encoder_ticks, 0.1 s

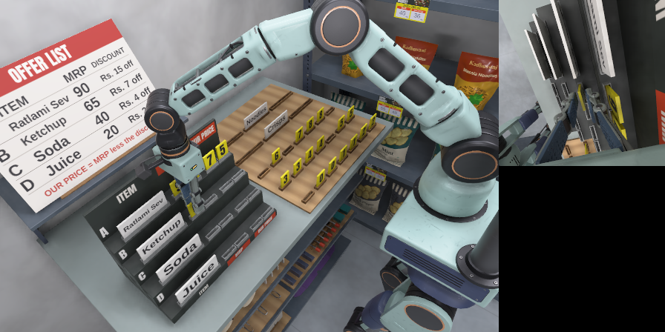R joints -23 44 23 76 -17 63 -44, 501 355 173, -1 0 -100, 100 2 -1, 20. Torso joints 431. Base. Camera -25 639 847, 52 -48 -70, -75 -66 -10
1786,2550,2305,2915,1856,2768,1552,20,431,0,0,2048

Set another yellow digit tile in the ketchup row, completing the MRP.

1787,2539,2308,2910,1860,2784,1550,20,431,0,0,2048
